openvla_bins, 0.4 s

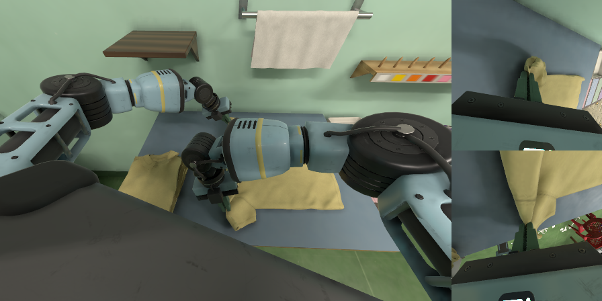R 0 169 455, 27 80 54, 96 -21 -16, 4. L 9 -136 683, 47 33 82, 88 -16 -44, 3. Base. Head 20 52. Camera 522, 0 -62 -78

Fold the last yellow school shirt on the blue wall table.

129 127 129 128 128 128 15 136 115 105 165 126 130 0 128 128 128 128 128
